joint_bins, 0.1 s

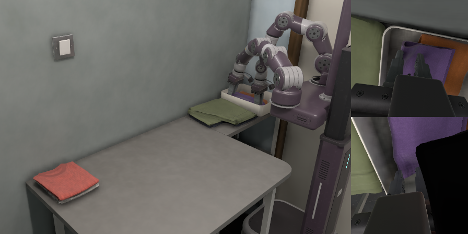R joints -14 28 38 102 -16 14 30, 375 -127 840, -1 -7 -100, 0 -100 7, 23. L joints -35 70 6 51 -11 40 42, 569 -132 852, 25 -3 -97, -1 -100 3, 24. Torso joints 722. Base. Camera -638 1609 1667, 63 -65 -43, -71 -70 2

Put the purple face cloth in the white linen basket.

129 122 125 133 133 132 122 76 128 125 127 129 129 132 127 75 128 128 128 128
